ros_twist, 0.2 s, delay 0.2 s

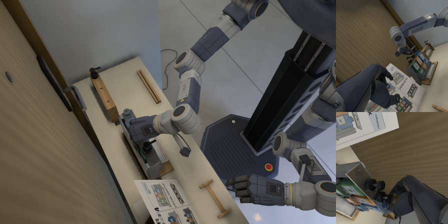R 605 -63 220, -2 -61 -79, 100 -4 1, 9, tips 15 31 124, 16 63 125, 7 45 63, -10 43 56, -22 42 51. L 438 264 252, 44 -37 -82, -62 53 -58, 26, tips 15 -18 125, 15 -76 125, 6 -43 74, -10 -40 66, -21 -39 60. Base. Camera 707 345 1058, -23 -44 -87, -87 49 -1

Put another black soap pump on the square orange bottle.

right_twist: {linear: {x: -0.002, y: -0.003, z: -0.002}, angular: {x: 0.00, y: 0.00, z: 0.00}}
right_gripper: {position: 0.015}
right_thumb: {thumb_x: -0.002, thumb_y: -0.016, thumb_z: 0.000}
right_index: {index_x: -0.001, index_y: 0.016, index_z: 0.001}
right_middle: {middle_x: 0.000, middle_y: 0.000, middle_z: 0.000}
right_ring: {ring_x: 0.000, ring_y: 0.000, ring_z: 0.000}
right_little: {little_x: 0.000, little_y: 0.000, little_z: 0.000}
left_twist: {linear: {x: 0.000, y: 0.000, z: 0.000}, angular: {x: 0.00, y: 0.00, z: 0.00}}
left_gripper: {position: 0.026}
left_thumb: {thumb_x: 0.000, thumb_y: 0.000, thumb_z: 0.000}
left_index: {index_x: 0.000, index_y: 0.000, index_z: 0.000}
left_middle: {middle_x: 0.000, middle_y: 0.000, middle_z: 0.000}
left_ring: {ring_x: 0.000, ring_y: 0.000, ring_z: 0.000}
left_little: {little_x: 0.000, little_y: 0.000, little_z: 0.000}
cmd_vel: {linear: {x: 0.000, y: 0.000}, angular: {z: 0.00}}
